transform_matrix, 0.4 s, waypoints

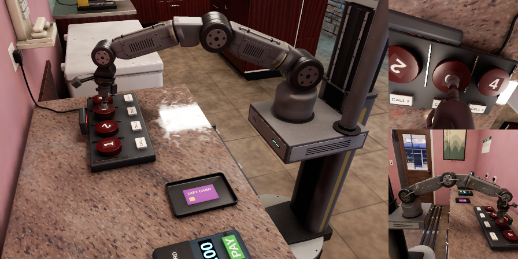R 724 -148 62, 16 -3 -99, 46 -88 10, 0. Base. Camera 709 849 618, -25 -79 -56, -95 30 1
matrix: 0.875 0.456 0.161 0.724 0.466 -0.884 -0.031 -0.148 0.128 0.102 -0.987 0.062; gripper: 0.000
base: 0.000 0.000 0.000

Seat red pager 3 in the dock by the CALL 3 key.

matrix: 0.880 0.460 0.115 0.724 0.466 -0.885 -0.023 -0.147 0.091 0.074 -0.993 0.050
